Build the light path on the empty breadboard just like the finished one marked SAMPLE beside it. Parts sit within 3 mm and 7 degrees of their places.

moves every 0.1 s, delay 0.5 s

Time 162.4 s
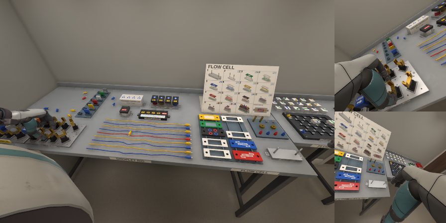C540 R616585297500600499558500581119t521486652i530630654m506630655e643583181 L352621358501600501496501400023t521472653i522411654m509444579e360625235 E536540

L507483519501499500500t500489500i501509500
L512489532501498501500t500491500i501510500m500499503
L516494541502497501500t500498500i500502500m500499500
L518497546502497501500t500502500m500499501
L519499547503497500500t500499500i500501500
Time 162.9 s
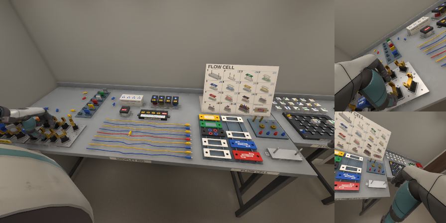C540 R616585297500600499558500581119t521486652i530630654m506630655e643583181 L352618358501600501496501400026t521474653i522410654m509445582e359623237 E536540

L519500547503497500500t501500500i500501500
L519501546503497501500t501496499i501504499m500500498
L519503547503497501500t500498500i500501500m500501500
L518507544503497500500t499500500i500499500
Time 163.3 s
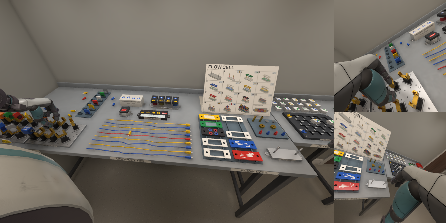C540 R616585297500600499558500581119t521486652i530630654m506630655e643583181 L356612368500600502498502400009t521463653i523420655m508446593e355620248 E536540

L516511540503498500500t500497500i500502500m500500499
L511514528503498501500t500499500i500501500m500499500
L506515514t500499500i500499500
L502511504t500497499i500503499m500500499
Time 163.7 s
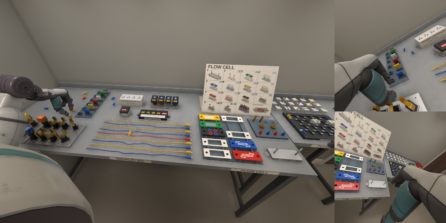C540 R616585297500600499558500581119t521486652i530630654m506630655e643583181 L365612390500600505503505400010t522463653i523420654m508445593e354618264 E536540

L500505500t500501501i500501501m500500501
Lt500499500i500501500m500501500
Lt500496499i500503499m500500498
Lt500501500i499500500m500500501
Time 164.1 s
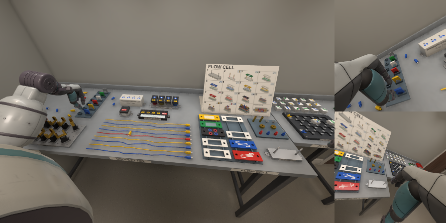C540 R616585297500600499558500581119t521486652i530630654m506630655e643583181 L371616406499600508507508401006t522460653i524422654m508446592e355616276 E536540

L500503501i500499501m500500501
L501507501500501500500
L501512501
L500515500
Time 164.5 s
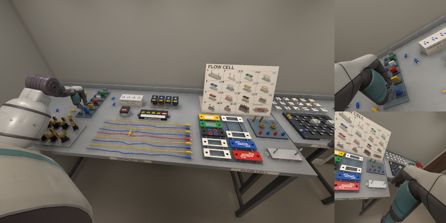C540 R616585297500600499558500581119t521486652i530630654m506630655e643583181 L372619408498600509507509401006t521460653i524422655m508446593e356617275 E536540

L500515500t500497500i500504500
L500511500t500495500i500505500
L500506500i500506500
L500503500t500496500i501506500
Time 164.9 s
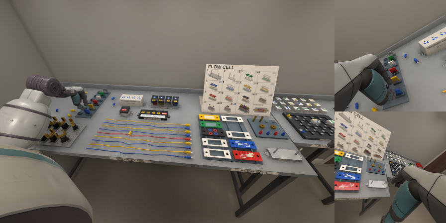C540 R616585297500600499558500581119t521486652i530630654m506630655e643583181 L372620408498600509506509401006t521461653i524422655m508446593e357617275 E536540

Lt500496500i501506500
Lt500496500i501506500
Lt500498500
L500497500t500498499i500504498m500500499
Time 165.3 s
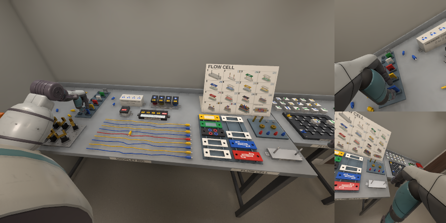C540 R616585297500600499558500581119t521486652i530630654m506630655e643583181 L372626408498600509506509401003t521459653i524425655m508446593e358619273 E536540

L500491500t501494498i501507497m500500496
L499481499500499500500t501490496i502509496
L498471496500497500500t501491497m500500496
L496465489500490500500t501491497m500500496
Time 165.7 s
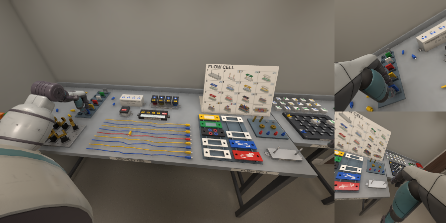C540 R616585297500600499558500581119t521486652i530630654m506630655e643583181 L372626408498600509506509401000t522455653i525431656m508446593e358620273 E536540

L492466478500481500500i501509497m500500496
L489472470500474500500m500500496
L488481467499470500500
L488489467499469500500m500500496
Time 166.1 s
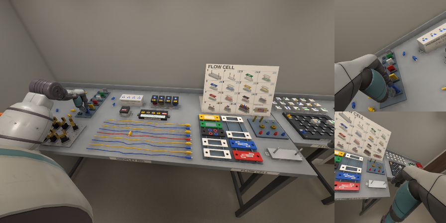C540 R616585297500600499558500581119t521486652i530630654m506630655e643583181 L372623408498600509507509401000t522454653i525433655m508446590e357619274 E536540

L488494467499470500500
L488497467499470500500m500500496
L488499467499470501500
L490500472498474501500m500499498
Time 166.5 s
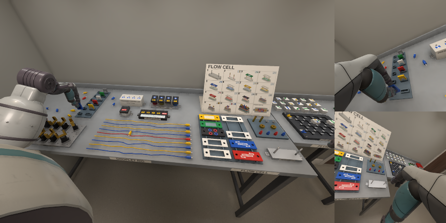C540 R616585297500600499558500581119t521486652i530630654m506630655e643583181 L369609400497599510530510405000t522454653i525432655m508446585e357618274 E536540

L493501481498483501500
L496501489499489501500e491491497
L496501491499491500500e477477491
L495500491499492500500e465462487
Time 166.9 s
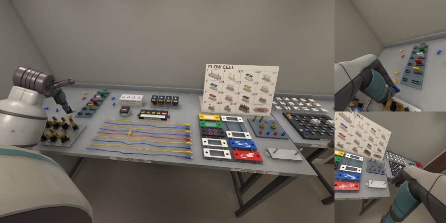C540 R616585297500600499558500581119t521486652i530630654m506630655e643583181 L363605385494600508568510427000t522454653i525432655m508445581e359621272 E536540

L495500490499492500500e460451485
L496500491499492500500e463450486
L497499491500492500500e470453489
L496500490500491500500e473451491
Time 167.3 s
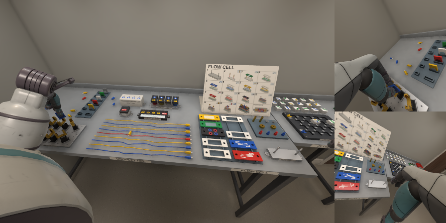C540 R616585297500600499558500581119t521486652i530630654m506630655e643583181 L360606376492600506585510449000t522454653i525432655m508445579e359622270 E536540

L495500488500489500500e474447492
L495499487499488499500e477446496
L495499487499488499500e481449497
L495500487500489500500e486454498
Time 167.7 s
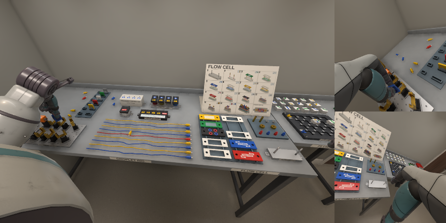C540 R616585297500600500558500581119t521486652i530630654m506630655e643583181 L358606373491600504591510459000t522454653i525432655m508445579e344604265 E536540

L494500486500487500500e487451498
L494501484500485500500e489450500
Re500500501 L494500483499484500500e492452502
L494502485499487500500e495463501
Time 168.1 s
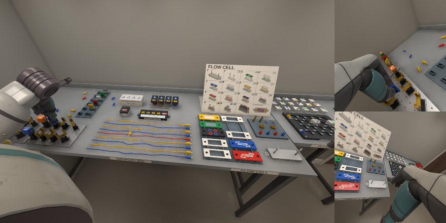C540 R616585297500600500558500581119t521486652i530630654m506630655e643583181 L357606368491600503596509474000t522454653i525432655m508445579e333582261 E536540

L495504490499490500500e497477501
L497505494499494500500e499492501
Le500499501
hold
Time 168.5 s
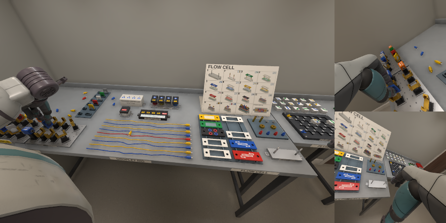C540 R616585297500600500558500581119t521486652i530630654m506630655e643583181 L354606362491600502599509493000t522454653i525432655m508445579e327561260 E536540

hold
hold
L501501501500501500500
L502502503
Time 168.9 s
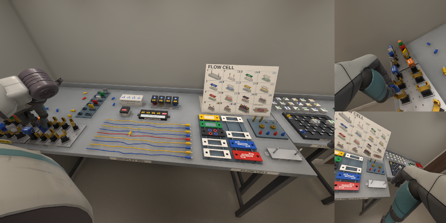C540 R616585297500600499558500581119t521486652i530630654m506630655e643583181 L352608357491600500599509507000t522454653i525432655m508445579e326551261 E536540

L502502503499501501500
L502502502
L501504501500501500500
L500505500
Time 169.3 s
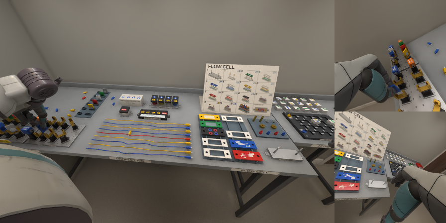C540 R616584297500600500558500581119t521486652i530630654m506630655e643582181 L352607356491600499599509508000t522454653i525432655m508445579e326550260 E536540

L499505499
L500504500
L500503500
hold
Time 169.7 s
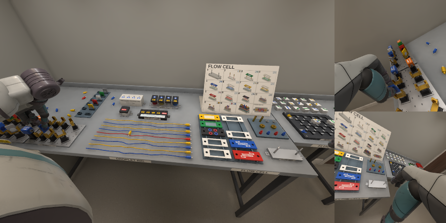C540 R616584296500600499558500581119t521486652i530630654m506630655e643582181 L353608357490600498599510506000t522454653i525432655m508445579e326550262 E536540

hold
hold
L500504500
L500507500
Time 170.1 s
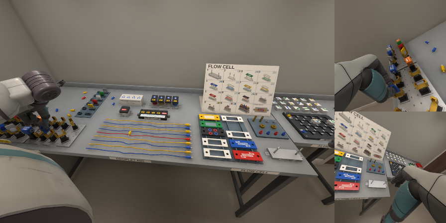C540 R616584297500600499558500581119t521486652i530630654m506630655e643582181 L353610358491600499599510506000t522454653i525432655m508445579e326551262 E536540

L500510500
L500511500e500496502
L500510500e500496502
L500507500t502492498e500499501
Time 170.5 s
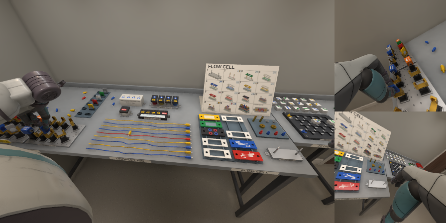C540 R616584297500600499558500581119t521486652i530630654m506630655e643582181 L353610357491600499599510506000t522454653i525432655m508445579e326551262 E536540

hold
hold
hold
hold
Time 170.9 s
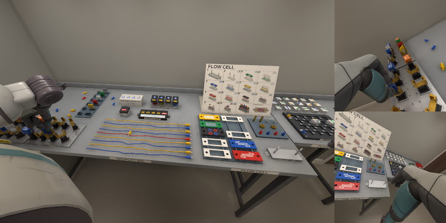C540 R616585297500600499558500581119t521486652i530630654m506630655e643583181 L353614358490600499599510506000t522454653i525432655m508445579e326551262 E536540

Lt501496499i501505499
Lt501500500i500501500
Lt500501500i500499500
Lt500501500
Lt500501500i500499500
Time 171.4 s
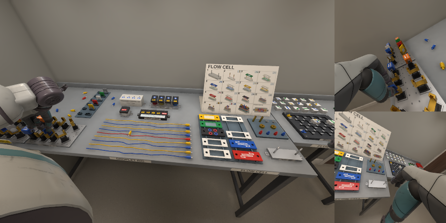C540 R616585297500600499558500581119t521486652i530630654m506630655e643583181 L353615358490600499599510506000t522454653i525432655m508445579e326551263 E536540

Lt500501500i500499500
Lt500502500i499498500
hold
Li500498500m500500501
Li500498500m500499504
L500497500t500502500i499496500m500500506
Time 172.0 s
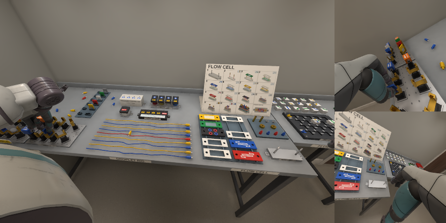C540 R616585297500600499558500581119t521486652i530630654m506630655e643583181 L353616358491600499599510506000t521456653i525430655m508445579e326551263 E536540

L500490500t500503500i499495500m500501510
L501485504500502500500
L503484511500506500500t500503501i500497500m500499504
L507488523500514500500m500500503e501504507
L510493536500522500500t500501500e502507511
Re500499500 L513498546500527500500e503512514
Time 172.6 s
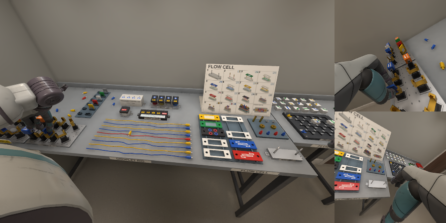C540 R616585297500600499558500581119t521486652i530630654m506630655e643583181 L353615358491600499599510506001t521457653i524427655m508444583e326551262 E536540

L514500549501529500500m500500502e504514513
L514500550501530500500m500500501e504516512
L514499550502530500500e504515511
L514500549502530499500
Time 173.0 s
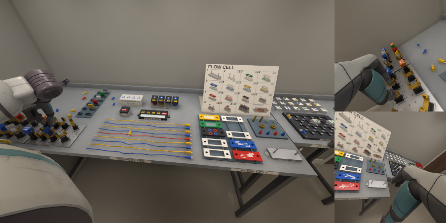C540 R616585297500600499558500581119t521486652i530630654m506630655e643583181 L355609365491600500599509492007t521461654i524423655m508445591e327551264 E536540

L514500549502531499500
L514501550501531499500e503497515
L513502550502530499500e504495518
L513504550502530499500e505493521
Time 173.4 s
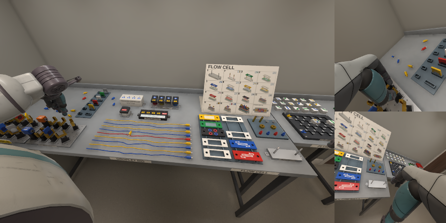C540 R616585297500600499558500581119t521486652i530630654m506630655e643583181 L361609385491600503587509452006t521461653i524423655m508445593e328556271 E536540

L513506550502530499500e506493523
L513510548502529499500e508495526
L512517543501526499500e510505526
L508519532501519499500
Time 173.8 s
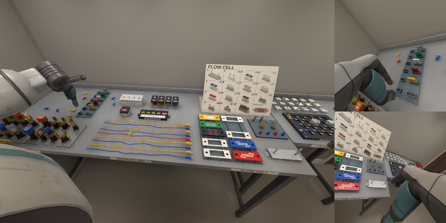C540 R616585297500600499558500581119t521486652i530630654m506630655e643583181 L368609406494600506558508419006t521461653i524423655m508445593e330558278 E536540

L504518518502510499500
L501513505502504499500
L500506500
hold
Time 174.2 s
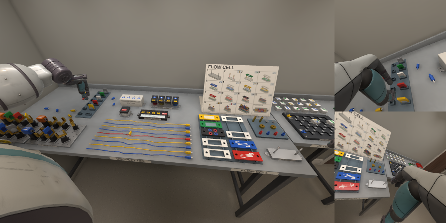C540 R616585297500600499558500581119t521486652i530630654m506630655e643583181 L373613426497600508520508402007t521461653i524423655m508445593e333554288 E536540

hold
hold
hold
L500504500
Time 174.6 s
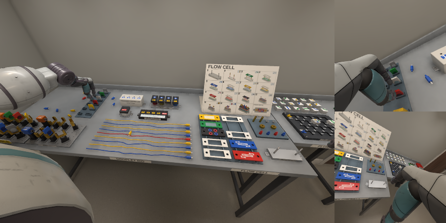C540 R616585297500600499558500581119t521486652i530630654m506630655e643583181 L375619433499600509506509401007t521461653i524423655m508445593e335555294 E536540

L501509500
L501514500
L500516500t500499500i500502500
L500514500t500495500i500506500
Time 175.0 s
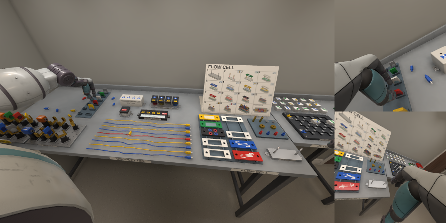C540 R616585297500600499558500581119t521486652i530630654m506630655e643583181 L375619433499600509506509401007t521461653i524423655m508445593e335556294 E536540

L500509500500501500500
L500505500t500496500i501506500
L500501500500500500500t500496500i501506500
Lt500496500i501506500
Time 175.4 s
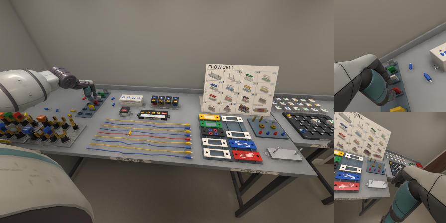C540 R616585297500600499558500581119t521486652i530630654m506630655e643583181 L375624433499600509506509401007t521461653i524423655m508445593e335556295 E536540

Lt500496500i501505500
Lt500499500i500503499
L500495500t501495498i501506497m500500498
L499487500t501492497i501509496m500501496
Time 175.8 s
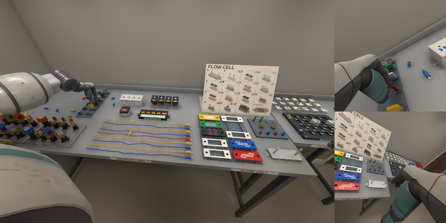C540 R616585297500600499558500581119t521486652i530630654m506630655e643583181 L375627433499600509505509401000t521456653i524429655m508445593e336556295 E536540

L499476497500498500500t501490497i501509497
L498468492500494500500m500500496e497500493
L495464482500485500500m500500496e495501487
L490468472500477500500i502510497m500500496e494503483
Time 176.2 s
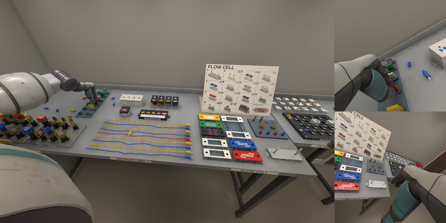C540 R616585297500600499558500581119t521486652i530630654m506630655e643583181 L375627433499600509506509401000t521455654i525432656m508445593e336556295 E536540

L488476466500472500500m500500496
L487485465499471500500
L488491465499470501500i501509497m500500496
L488497465499470501500
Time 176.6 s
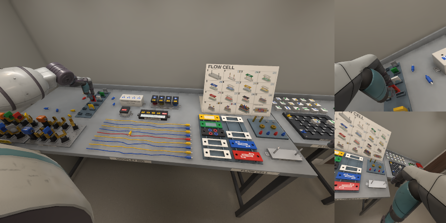C540 R616585297500600499558500581119t521486652i530630654m506630655e643583181 L375616431499600509512510401000t521454653i525433655m509446588e335557293 E536540

L488499465499470501500m500500497e499501496
L487500464498469500500m500499498e499499498
L487500464498469500500e500498501
L488501465498470501500
